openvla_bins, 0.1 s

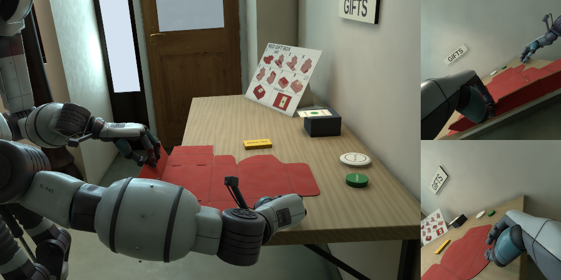R 150 155 907, -7 7 99, 99 -12 8, 11, tips 22 42 153, 29 74 155, 6 74 154. L -179 67 1118, 51 78 35, -85 51 11, 0, tips 19 -48 153, 27 -64 154, 7 -67 154. Base. Camera 517, -7 -93 -36

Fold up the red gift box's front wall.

128 128 128 128 128 128 24 128 128 128 128 128 128 128 128 128 128 130 127 128 124 127 0 128 128 128 128 128 128 128 128 128 128 128 128
